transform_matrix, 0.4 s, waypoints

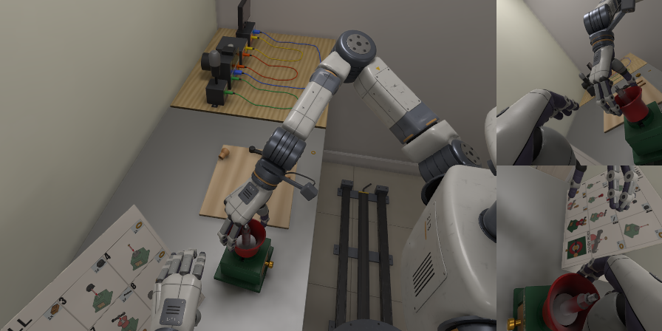R 485 -27 145, 0 1 -100, 64 77 1, 81, tips 16 0 124, 24 98 125, 6 95 125, -10 43 56, -22 42 51. L 539 150 203, 10 -57 -82, -15 81 -57, 96, tips 15 12 123, 21 -106 124, 4 -106 125, -13 -107 122, -28 -104 102. Base. Camera 375 408 835, 17 -67 -72, -97 -24 0
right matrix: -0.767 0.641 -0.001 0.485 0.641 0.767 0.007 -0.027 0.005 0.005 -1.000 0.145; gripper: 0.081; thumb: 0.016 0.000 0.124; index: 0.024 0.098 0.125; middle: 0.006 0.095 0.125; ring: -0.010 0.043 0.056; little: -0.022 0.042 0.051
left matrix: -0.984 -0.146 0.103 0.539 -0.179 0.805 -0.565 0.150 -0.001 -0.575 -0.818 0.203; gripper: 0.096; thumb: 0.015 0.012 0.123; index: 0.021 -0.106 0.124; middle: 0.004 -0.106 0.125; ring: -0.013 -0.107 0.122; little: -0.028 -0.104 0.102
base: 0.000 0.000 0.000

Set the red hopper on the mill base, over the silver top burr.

right matrix: -0.767 0.641 0.000 0.485 0.641 0.767 0.007 -0.027 0.005 0.005 -1.000 0.141; gripper: 0.066; thumb: 0.016 0.009 0.125; index: 0.024 0.092 0.126; middle: 0.006 0.091 0.125; ring: -0.011 0.044 0.055; little: -0.021 0.041 0.052
left matrix: -0.984 -0.146 0.104 0.538 -0.179 0.805 -0.565 0.150 -0.001 -0.575 -0.818 0.203
